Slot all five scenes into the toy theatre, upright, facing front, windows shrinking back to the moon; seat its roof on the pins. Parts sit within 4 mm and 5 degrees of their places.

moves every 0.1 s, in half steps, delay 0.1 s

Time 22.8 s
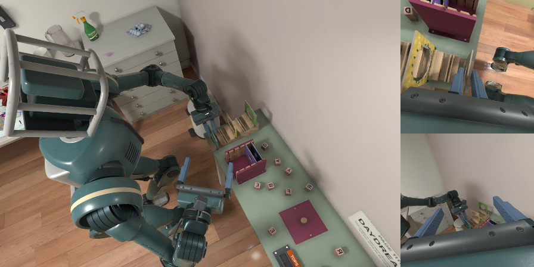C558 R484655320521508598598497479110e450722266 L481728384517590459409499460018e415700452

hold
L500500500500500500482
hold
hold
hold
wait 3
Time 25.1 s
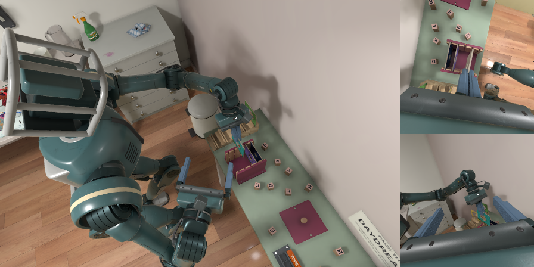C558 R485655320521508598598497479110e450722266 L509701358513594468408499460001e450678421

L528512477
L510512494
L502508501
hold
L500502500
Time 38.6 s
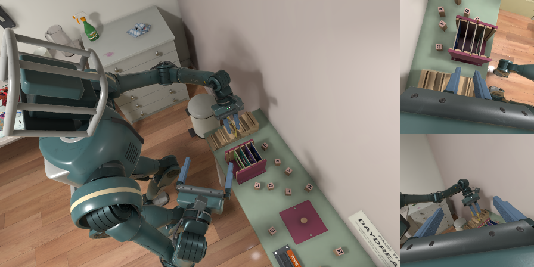C558 R484655320521508598598497479110e450722266 L503712384518589459409500459029e432688446

L493506555501502503500
L496510529
L499510511
hold
L501502498
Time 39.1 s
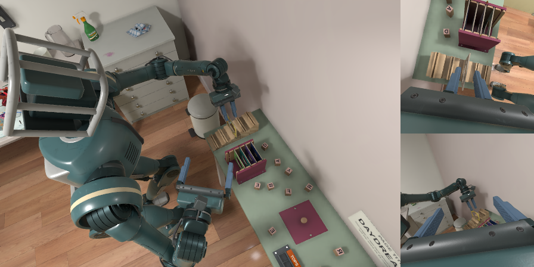C558 R484655320521508598598497479110e450722266 L502713394517590459408499460029e428688449

hold
hold
L500510500
L500520500500498500490
L500526500
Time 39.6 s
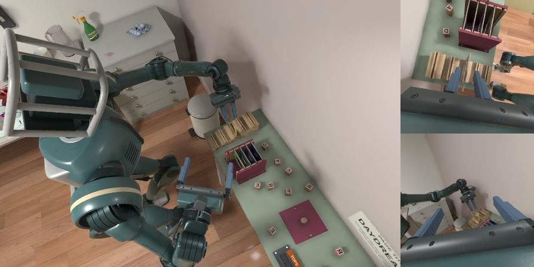C558 R484655320521508598598497479110e450722266 L502716394517590459408499460028e428689449

L501528498
L500528500
L500522500
L502512501
hold
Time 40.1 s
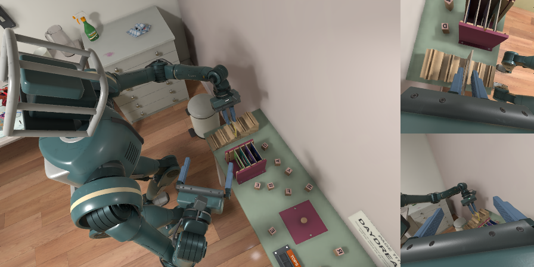C558 R484655320521508598598497479110e450722266 L502722394517590459409499459019e427691448

hold
L498498499500500500482
hold
L500500500
hold
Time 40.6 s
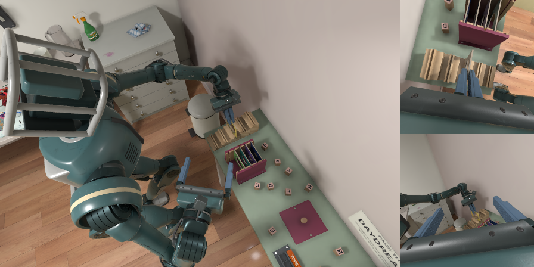C558 R484655320521508598598497479110e450722266 L502722394517590459409499459002e427691448

hold
hold
L500486500
L500466500
L500440500
L500424496
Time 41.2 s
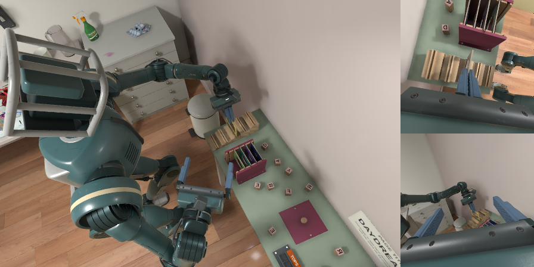C558 R484655320521508598598497479110e450722266 L502717394517590459409499459002e428688449

L501422478
L500432457e532478478
L500458432504500502500
L500484410507500504500
L501498401508500502500
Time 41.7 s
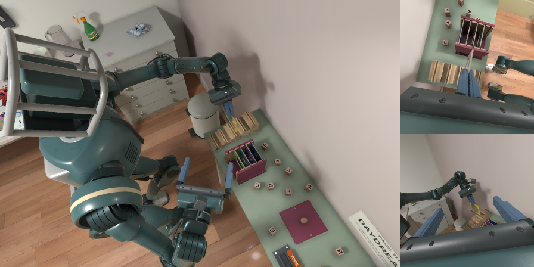C558 R484655320521508598598497479110e450722266 L502700382517591461409499459002e438682441

L499502400506500501500
L500502398505500503500
L500504402505500503500
L500508419505500503500
L500512444
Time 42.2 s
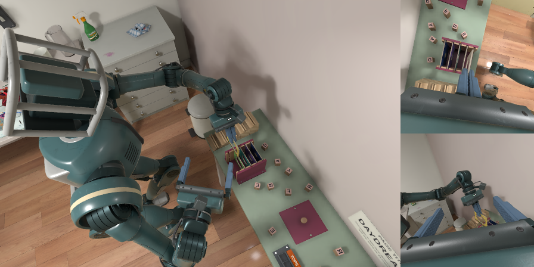C558 R485655320521508598598497479110e450722266 L502701355514593467409499459002e449679424

L502512471
L500510491500500500500
L500506500
L500502500
hold
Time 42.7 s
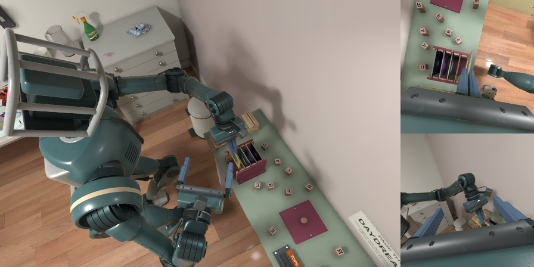C558 R484655320521508598598497479110e450722266 L502703349514594468409499459002e450679421

hold
L500506500
L500510500
L500514500
L500514500
L501514498
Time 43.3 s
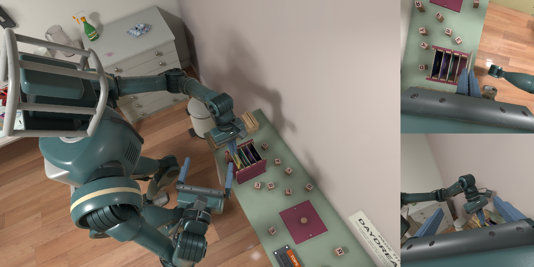C558 R484655320521508598598497479110e450722266 L502706349514594468409500459002e449680421

L502512496
L501514498495500497500e492520502
L498514504491500495500
L498508504493500496500
L499504502
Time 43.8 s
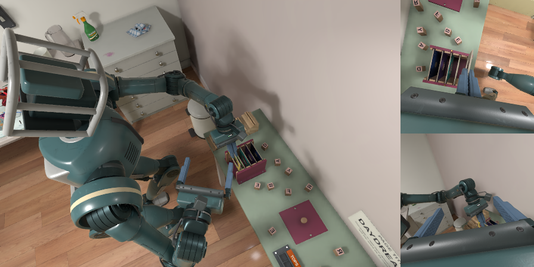C558 R484655320521508598598497479110e450722266 L502709349516592464409500459002e447685423

hold
hold
L498520504495500497500
L496540507491500495500
L499550506493500496500
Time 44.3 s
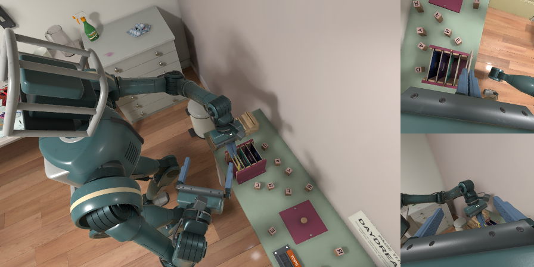C558 R484655320521508598598497479110e450722266 L501713350517591461409500459002e444688425

L501550503
L499546502
L500538500
L500532500
L500526500
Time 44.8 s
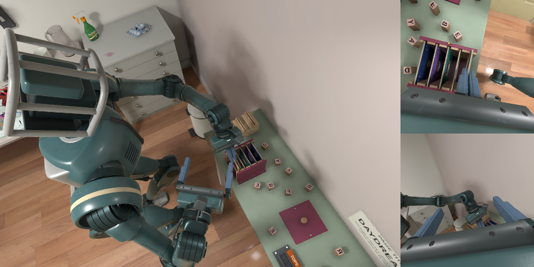C558 R484655320521508598598497479110e450722266 L501725350518590460409500459002e441694426

L500518500
L502512501500500500513
hold
L499504502
hold
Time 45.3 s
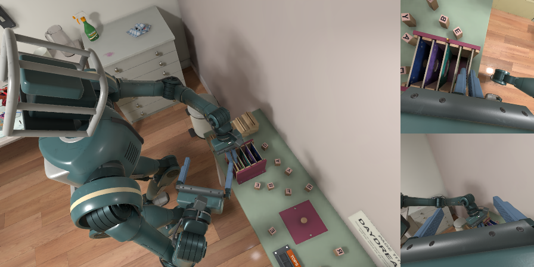C558 R484655320521508598598497479110e450722266 L501728350518590460409500460015e440695426

L500500500
hold
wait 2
R512512495496502503460 L500484500
R526526489491506504460 L500462500
R546544481485510508460 L495434504
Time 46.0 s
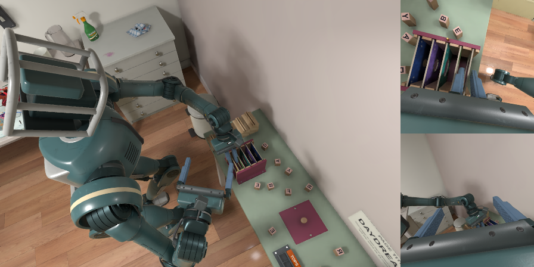C558 R486657319522510597598498478100e449722265 L501726351518590460409500459015e441693426

R563560475477512513460 L487416511
R572570470473514513465 L471420534e498478530
R573572469473514513500 L452438556500500500540
R576574468472516515500 L438456569499502502540
R576574468472516515500 L433470575501502503539
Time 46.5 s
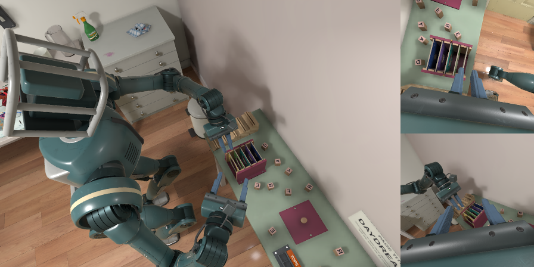C558 R504674312530534589594503467055e448719257 L493707360519589459409501459025e438688437

R574572467472516515500e511482479 L432478577
R573572464473516513500e517480482 L432478577500500500500
R573572464473516513500e519478481 L431476579
R573572464472516515500e523474483 L432476577
R572570466473516513500e526474489 L433478575
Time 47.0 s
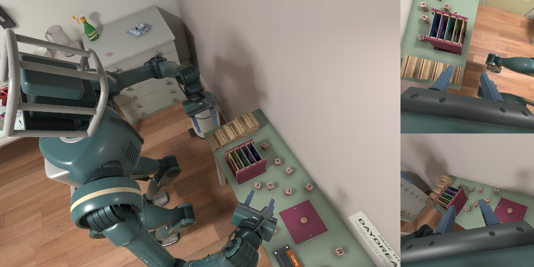C558 R525694302535559572588505452052e453713251 L475700381519589460409501460060e421687456

R572570466473516513500e531474494 L437478573
R570568467473516513500e535474498 L453484554
R565564467473516513500e537472504 L468490535
R548546473472516515500e535474507 L484496517
R529530484473514513500
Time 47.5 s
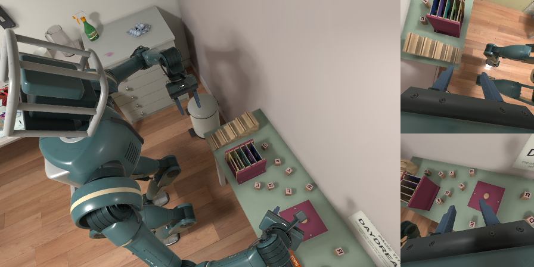C558 R543713293534580549579503439052e462706251 L462695396518590459408501460060e407684465

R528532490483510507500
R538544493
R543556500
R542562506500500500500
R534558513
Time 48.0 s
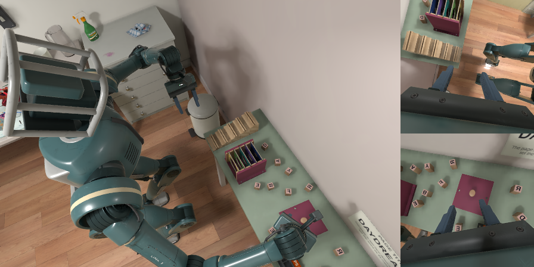C558 R553725291532587538576501435052e467704256 L462695396518590459408500460060e407684465

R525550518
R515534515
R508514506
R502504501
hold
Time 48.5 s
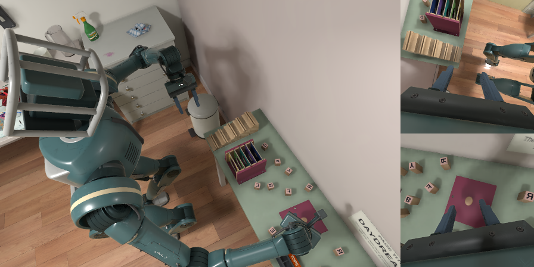C558 R558734294533587538576500435052e468705259 L462695396518590459408500460060e407684465

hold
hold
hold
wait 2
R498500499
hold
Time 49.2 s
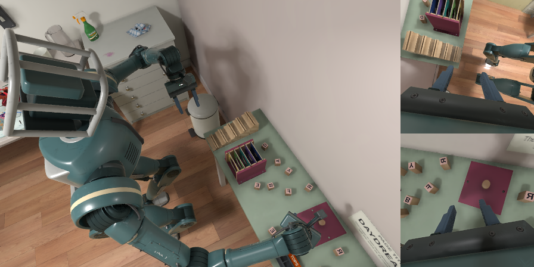C558 R558734294533587538576500435052e468705259 L462695396518590459408500460060e407684465

hold
hold
R510494498
R525490495
R546490490
R563490484498502499500
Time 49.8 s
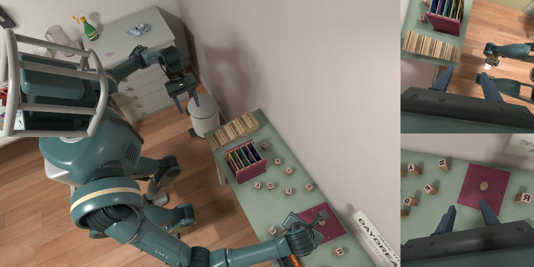C558 R561733293532586538576500435052e473702261 L462695396518590459408500460060e407684465

R558496485
R544504489
R525508495
R508506498
hold
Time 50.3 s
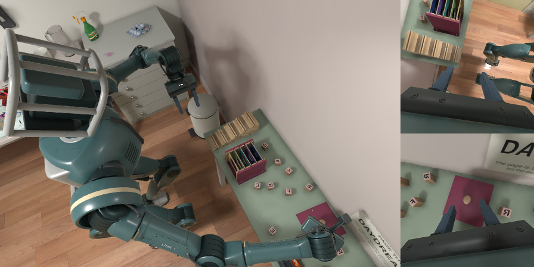C558 R573733290533587538575500434052e480694267 L462695396518590459408500460060e407684465

hold
R500502500499502502500
hold
R499500502500500500500
hold
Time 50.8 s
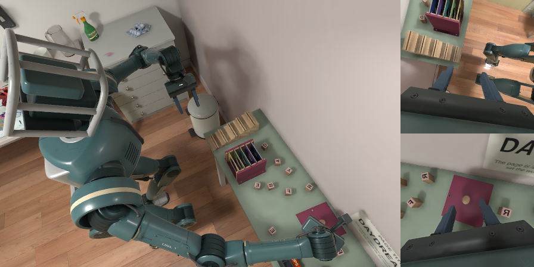C558 R573734290533587537575500433052e480694267 L462695396518590459408500460060e407684465

hold
R504512505
R508524511
R512532515
R514534516
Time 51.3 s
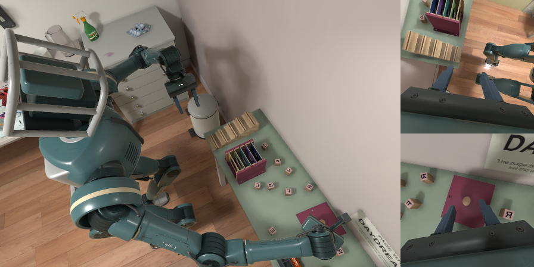C558 R574737292533587537575500434052e481694270 L462695396518590459408500460060e407684465

R512532515
R509524509
R504514505
hold
R500500500
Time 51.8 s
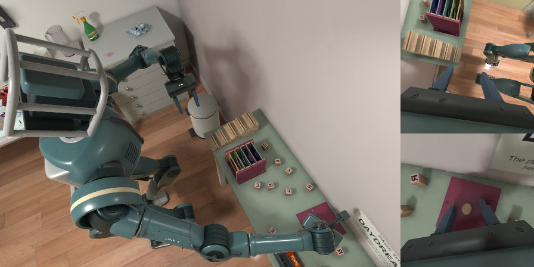C558 R576744295533587537575500434052e483692274 L462695396518590459408500460060e407684465

R500500500500500500460
R500500500500500500460
R500500500500500500460
R500500500500500500461
hold
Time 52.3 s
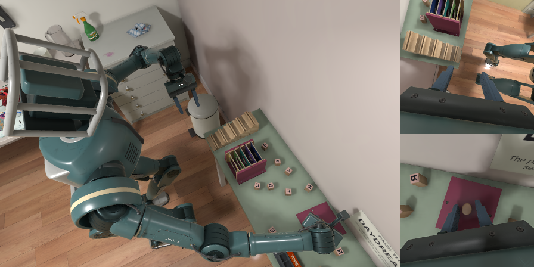C558 R576744295533587537575500434026e483692274 L462695396518590459408500460060e407684465

hold
hold
hold
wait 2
R500484500
R500464500e499500497
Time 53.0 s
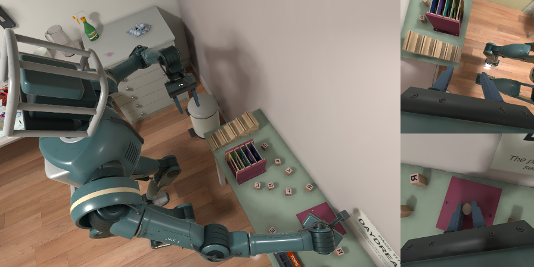C558 R576743295533587537575500434019e483692273 L462695396518590459408500460060e407684465

R499438502
R494422506
R483420516
R467432532502498501500
R449454550
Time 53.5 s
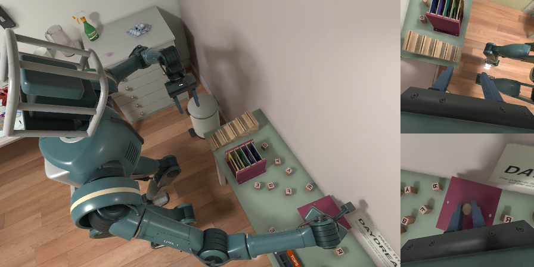C558 R573724298533587537575500434019e482693269 L462695396518590459408500460060e407684465

R435472563502498501500e472544497
R427480570500496500500e471546503
R427484574e473538504
R424486575502498501500e476534507
R425484573502496501500e479530514
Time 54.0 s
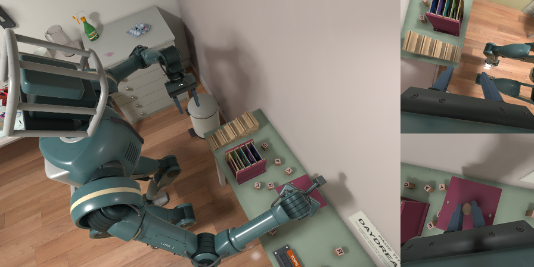C558 R554717317533587538576500435019e474704269 L462695396518590459408500460060e407684465

R424484575e483528518
R425484573e488524523
R425484573502498501500e493512514
R425484573501496503500e500500504
R425484573e508492502
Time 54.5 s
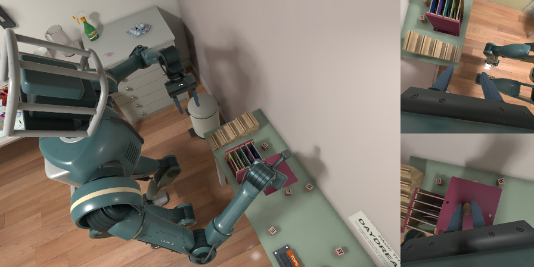C558 R533713337531587538577500437019e471709273 L462695396518590459408500460060e407684465

R426484572e514488503
R430488567500496500500e513488509
R436492561e512490515
R453512545502498501500e504496505
R472532528e495506497
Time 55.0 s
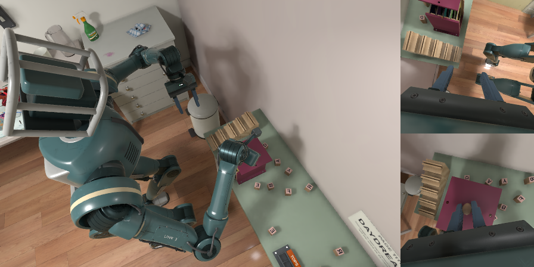C558 R515711354531587539579500438019e474706275 L462695396518590459408500460060e407684465

R487532511
R496518503
hold
hold
hold
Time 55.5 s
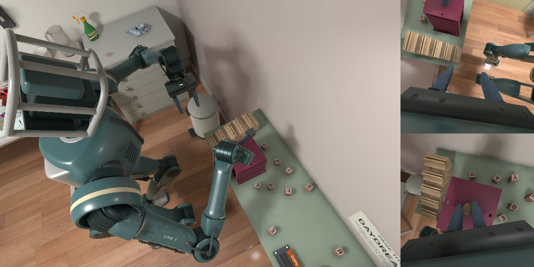C558 R514716356530587539579500438019e473708274 L462695396518590459408500460060e407684465

R505504498498500499500
R508506498
R505508498
R503510499
R500512500
R500512500
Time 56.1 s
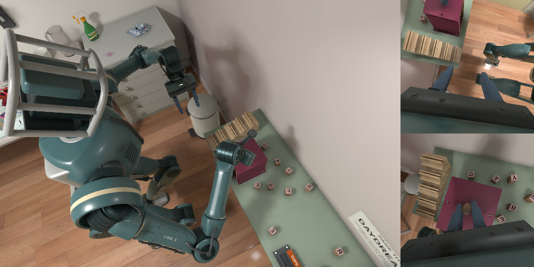C558 R515718355531587539579500438019e472708274 L462695396518590459408500460060e407684465

R500510500
R500508500
R500504500
hold
hold
R500504500500500500520
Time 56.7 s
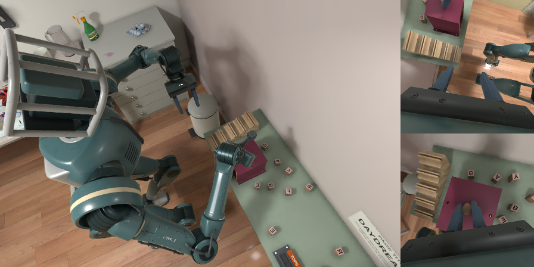C558 R515720355531587539579499438019e472708274 L462695396518590459408500460060e407684465

hold
hold
hold
hold
hold
R497492496500500500540
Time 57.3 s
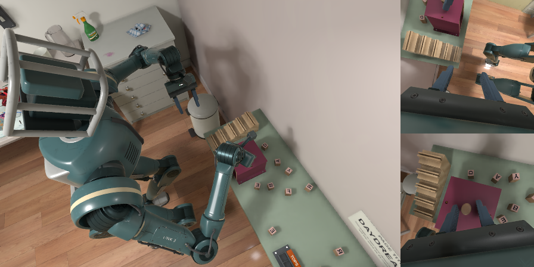C558 R515721355531587539579499438039e472709273 L462695396518590459408500460060e407684465

R492478489500500500540
R482456479500500500537
R469434468
R454426455e519460460
R439436445e519440431
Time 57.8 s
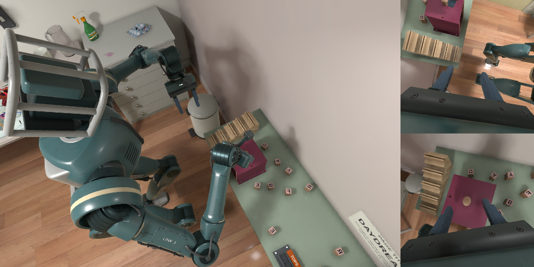C558 R510709350531587539579499438075e474703268 L462695396518590459408500460060e407684465

R429446442e513432421
R426450443499500502500e505432426
R436460450e500444441
R455474465e496466461
R475484480
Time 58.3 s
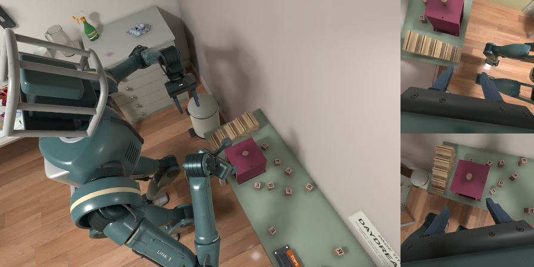C558 R492696335532587538579499438080e475688251 L462695396518590459408500460060e407684465

R489494492
hold
hold
hold
hold
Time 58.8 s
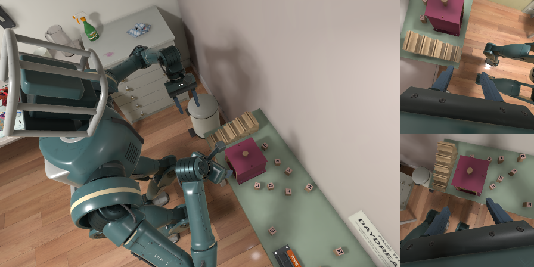C558 R490694334531587538579499438080e475688250 L462695396518590459408500460060e407684465

hold
hold
hold
hold
hold
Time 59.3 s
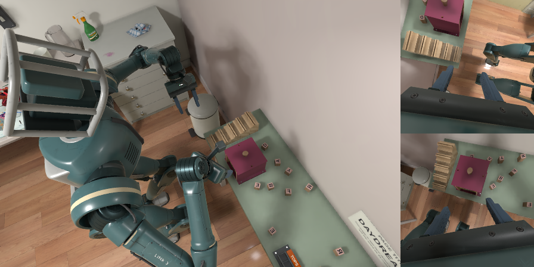C558 R490694334531587538579499438080e475688250 L462695396518590459408500460060e407684465

done
